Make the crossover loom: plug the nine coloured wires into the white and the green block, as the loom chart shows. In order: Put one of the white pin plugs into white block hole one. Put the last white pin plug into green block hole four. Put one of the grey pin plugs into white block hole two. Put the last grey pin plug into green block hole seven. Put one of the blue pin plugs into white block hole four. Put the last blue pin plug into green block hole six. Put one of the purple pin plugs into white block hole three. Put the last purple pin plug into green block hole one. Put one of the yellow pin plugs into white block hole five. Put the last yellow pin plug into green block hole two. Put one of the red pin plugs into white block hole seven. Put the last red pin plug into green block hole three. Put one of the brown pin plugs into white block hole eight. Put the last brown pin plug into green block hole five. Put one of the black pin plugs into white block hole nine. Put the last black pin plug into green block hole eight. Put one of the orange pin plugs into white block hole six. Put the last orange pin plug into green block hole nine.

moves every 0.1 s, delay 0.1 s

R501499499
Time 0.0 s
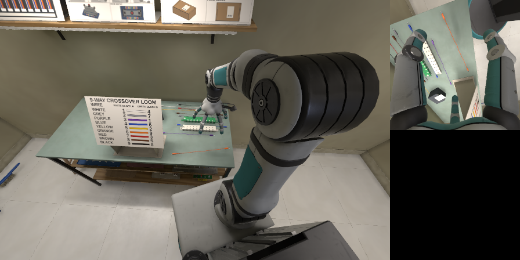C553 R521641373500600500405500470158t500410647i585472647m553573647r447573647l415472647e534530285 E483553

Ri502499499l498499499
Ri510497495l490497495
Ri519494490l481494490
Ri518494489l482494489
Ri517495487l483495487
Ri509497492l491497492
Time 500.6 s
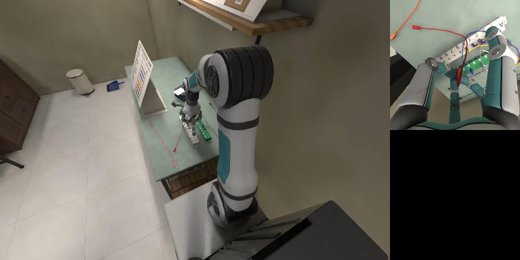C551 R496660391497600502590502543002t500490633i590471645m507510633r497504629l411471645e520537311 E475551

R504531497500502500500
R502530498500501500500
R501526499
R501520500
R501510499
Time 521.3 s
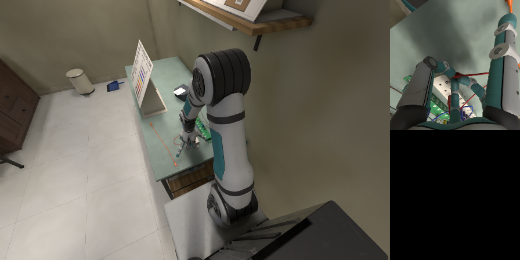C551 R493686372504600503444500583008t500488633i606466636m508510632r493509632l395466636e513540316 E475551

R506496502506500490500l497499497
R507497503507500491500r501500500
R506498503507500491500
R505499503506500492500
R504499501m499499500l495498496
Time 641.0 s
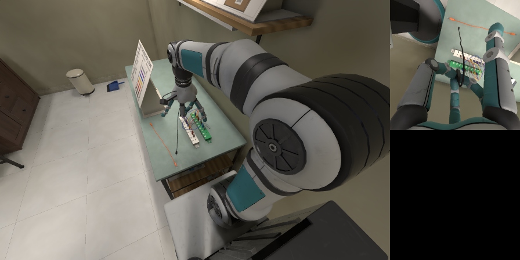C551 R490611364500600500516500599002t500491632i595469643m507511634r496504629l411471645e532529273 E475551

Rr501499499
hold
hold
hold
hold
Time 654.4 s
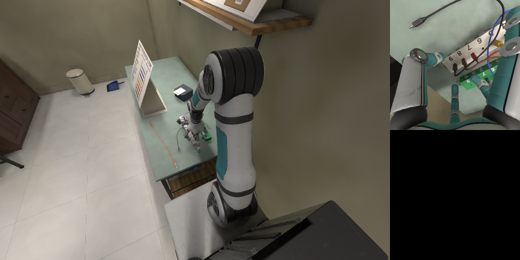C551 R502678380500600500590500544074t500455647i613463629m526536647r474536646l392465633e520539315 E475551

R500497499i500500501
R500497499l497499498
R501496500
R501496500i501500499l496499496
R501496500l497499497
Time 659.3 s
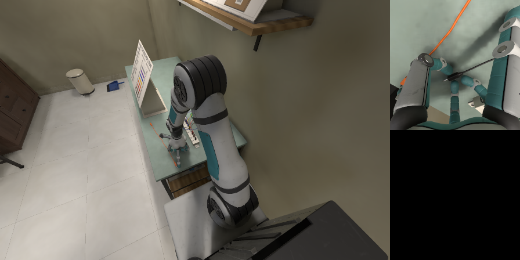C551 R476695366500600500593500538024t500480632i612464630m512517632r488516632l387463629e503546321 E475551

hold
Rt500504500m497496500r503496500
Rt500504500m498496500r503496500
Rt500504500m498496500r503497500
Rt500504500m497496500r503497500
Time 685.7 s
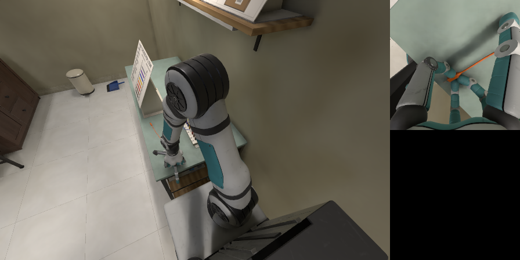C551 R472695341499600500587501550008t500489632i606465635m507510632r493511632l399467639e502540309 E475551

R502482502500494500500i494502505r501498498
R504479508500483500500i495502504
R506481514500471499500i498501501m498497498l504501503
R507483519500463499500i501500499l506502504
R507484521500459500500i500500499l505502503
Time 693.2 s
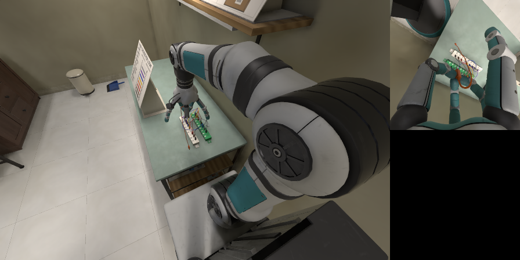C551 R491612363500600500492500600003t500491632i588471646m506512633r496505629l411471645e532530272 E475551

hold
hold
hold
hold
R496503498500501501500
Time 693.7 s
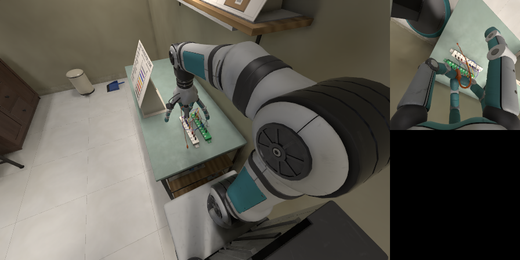C551 R491612363500600500492500600003t500491632i588471646m506512633r496505629l411471645e532530272 E475551

R491506495500503501500
R489507495500504500500
R489507496500504500500
R488508500500504500500
R488508505500504500500
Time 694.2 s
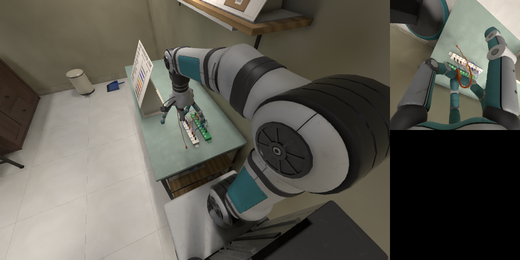C551 R486615361500600500498500600003t500491632i588471646m506512633r496505629l411471645e532529274 E475551

R489508512500504501500
R490509517500504501500
R491508520500504500500
R492506522500504500500
R491505524501504501500
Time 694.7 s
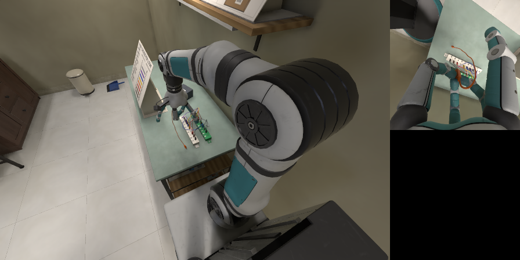C551 R479620369500600500506500600003t500491632i588471646m506512633r496505629l411471645e526530285 E475551

R491506526501504501500
R492507527500505500500
R492507528500505500500
R493508529501505500500
R493510530501506500500
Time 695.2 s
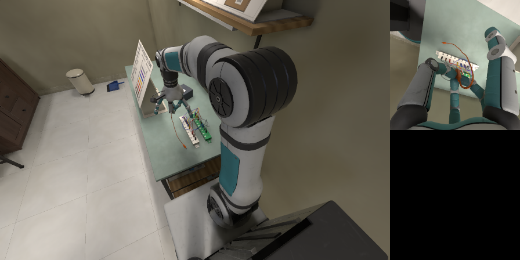C551 R474624384500600500515500599003t500491632i588471646m506512633r496505629l411471645e519533300 E475551

R493511530500507501500m496491495
R494512530500507501500t500507494i501500500m496491494r502499499
R499514528501510500500
R505518524501514500500t500508493m495490493r503498498
R516523512501520501500t500509493i500500499m495490492
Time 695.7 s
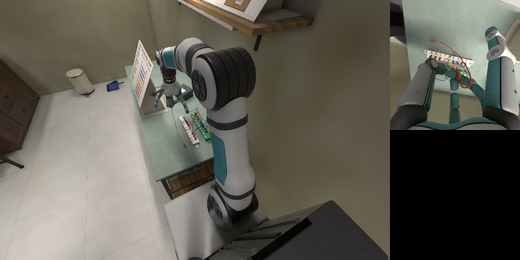C551 R471632401500600499532501595003t500491632i590471645m506511634r496505629l411471645e513540314 E475551

R526526499501525502500i501500499
R532526491501527502500i500500499
R533526489500527502500
R532527489500526501500
R530527490500524501500
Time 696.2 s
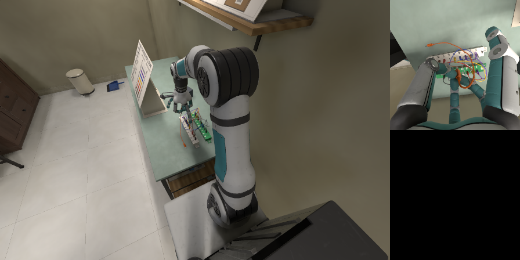C551 R485647400497600500573502569002t500491633i589471645m506512634r496504629l411471645e518538313 E475551

R523528491500519501500
R516529493501513500500
R510530496501507500500
R504530498t500508493i500500501m496490493
R502526499t500506495m497491494r501500499
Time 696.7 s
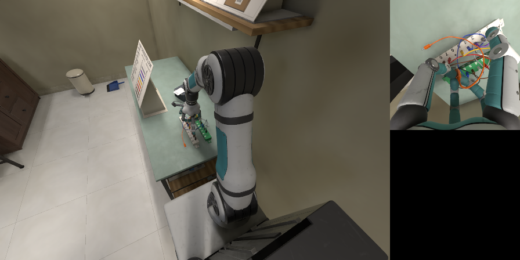C551 R495664396496600502588503547002t500491633i589471645m506512634r496504629l411471645e519540318 E475551

R501519500500500500500
R501510499
hold
Rr502499500
hold
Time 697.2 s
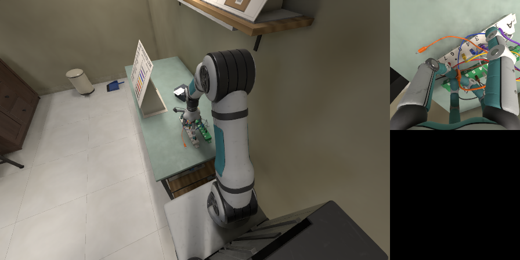C551 R495671396496600502588503547003t500491633i589471645m506512634r495505629l411471645e518542321 E475551

hold
hold
hold
hold
hold
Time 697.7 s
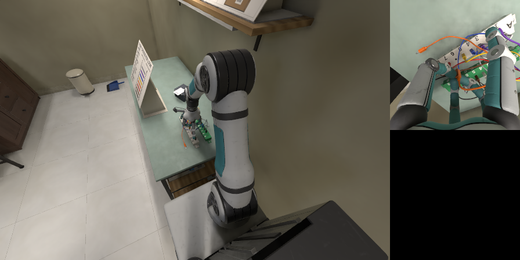C551 R495671396496600502588503547002t500491633i589471645m506511634r496504630l411471645e518542321 E475551

hold
hold
hold
hold
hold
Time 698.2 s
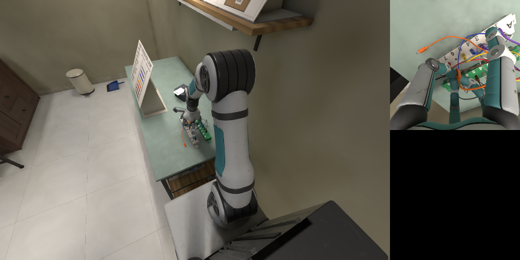C551 R495671396496600502588503547002t500491633i589471645m506511634r496504630l411471645e518542321 E475551

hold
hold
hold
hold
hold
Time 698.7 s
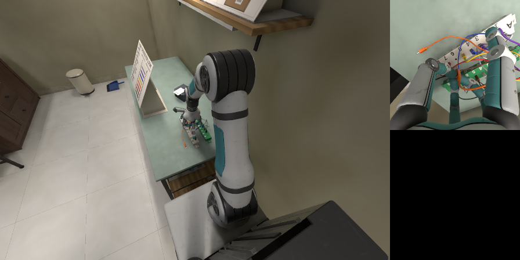C551 R495671396496600502588503547002t500491633i589471645m506511634r496504630l411471645e518542321 E475551

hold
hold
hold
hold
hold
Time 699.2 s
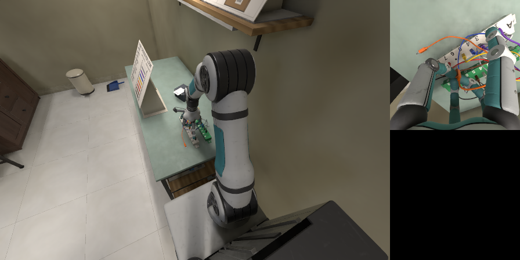C551 R495671396496600502588503547002t500491633i589471645m506511634r496504630l411471645e518542321 E475551

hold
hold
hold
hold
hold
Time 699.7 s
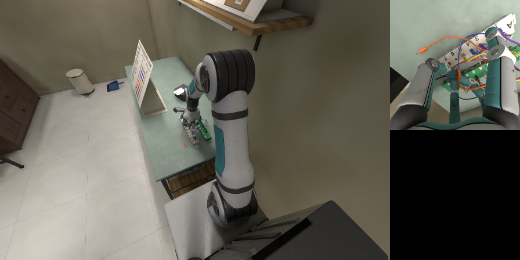C551 R495671396496600502588503547002t500491633i589471645m506511634r496504630l411471645e518542321 E475551

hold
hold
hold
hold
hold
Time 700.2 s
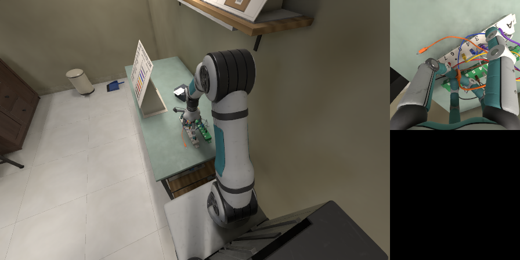C551 R495671396496600502588503547002t500491633i589471645m506511634r496504630l411471645e518542321 E475551

R500499499
R497498497
R493497495
R492497494
R494497494
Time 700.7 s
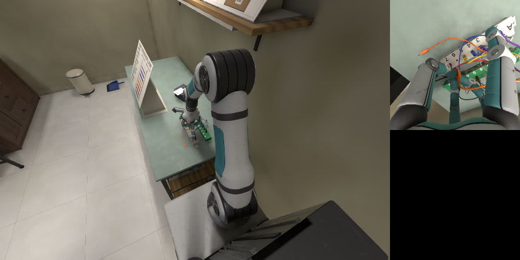C551 R492670395496600502588503547002t500491633i589471645m506511634r496504630l411471645e517541319 E475551

R497498497
hold
hold
hold
hold
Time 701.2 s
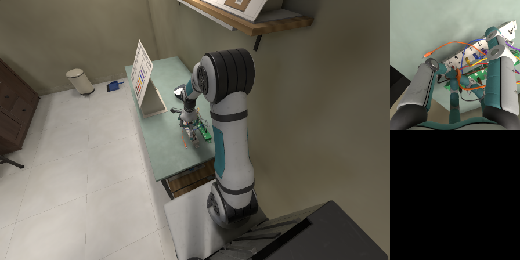C551 R491670394496600502588503547002t500491633i589471645m506511634r496504630l411471645e517541319 E475551

hold
hold
hold
hold
hold
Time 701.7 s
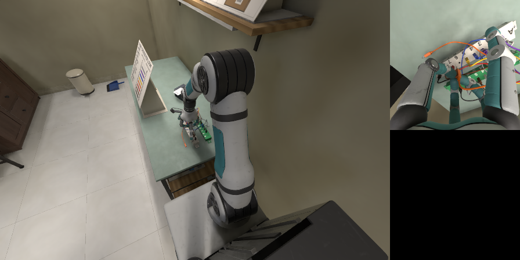C551 R491670394496600502588503547002t500491633i589471645m506511634r496504630l411471645e517541319 E475551

hold
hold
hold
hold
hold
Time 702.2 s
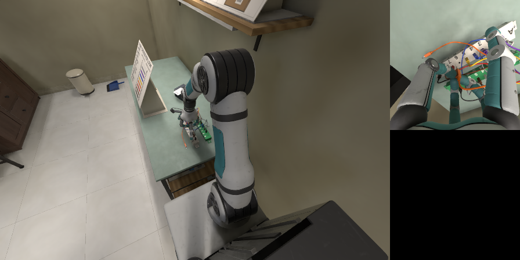C551 R491670394496600502588503547002t500491633i589471645m506511634r496504630l411471645e517541319 E475551

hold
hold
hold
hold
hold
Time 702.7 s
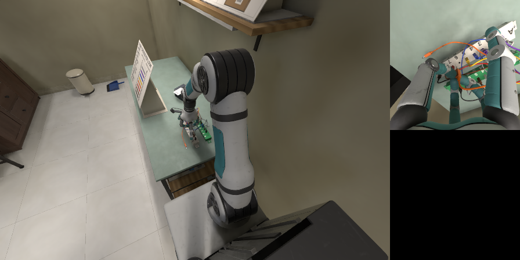C551 R491670394496600502588503547002t500491633i589471645m506511634r496504630l411471645e517541319 E475551

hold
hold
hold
R499505498
R497510497
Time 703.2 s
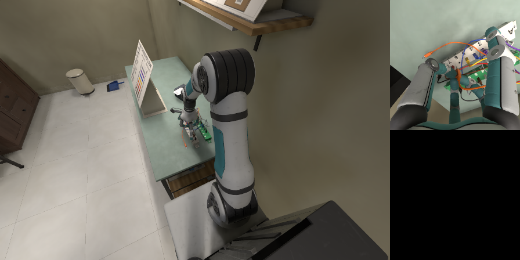C551 R491670394496600502588503547002t500491633i589471645m506511634r496504630l411471645e517541320 E475551

R498513497
R500514498
R501513500
R503512500
R507510502
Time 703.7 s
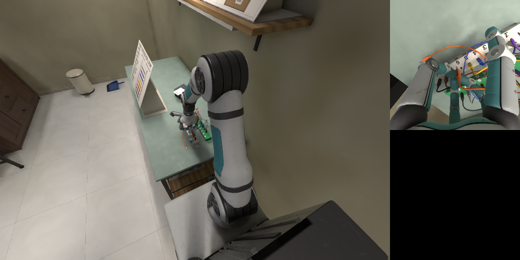C551 R490678393496600502588503547002t500491633i589471645m506511634r496504630l411471645e515544324 E475551

R511507504
R512507505t500508494m495491494r502499499
R510507506t500509493m495490493r502498498
R507504508t500510492m494489492r503497497
R504501508
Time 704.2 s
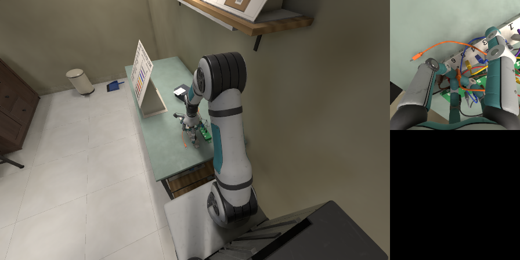C551 R495682396496600502588503547002t500491633i589471645m506511634r496504629l411471645e516547327 E475551

R502498501t500507494m496491494r502500499
R500496494t500508493m496490493r503499498
R500496494t500507495m496491494r502500499
R500498497
hold
